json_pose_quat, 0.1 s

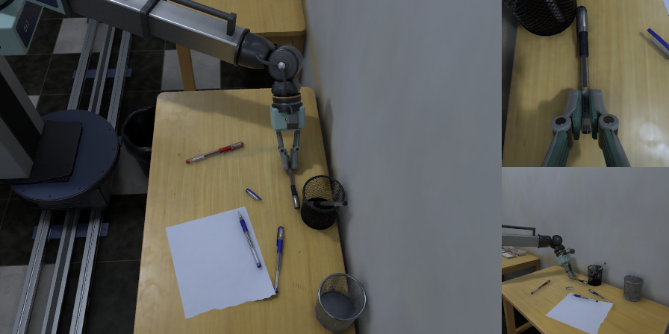R 812 -455 25, 4 -59 -81, -100 -7 0, 8. Base. Camera 706 -1044 880, 2 56 -83, 100 -4 -1
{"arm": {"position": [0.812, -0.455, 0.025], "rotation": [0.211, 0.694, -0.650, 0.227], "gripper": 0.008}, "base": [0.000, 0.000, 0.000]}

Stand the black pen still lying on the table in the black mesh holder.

{"arm": {"position": [0.808, -0.450, 0.066], "rotation": [0.178, 0.637, -0.707, 0.250], "gripper": 0.000}}
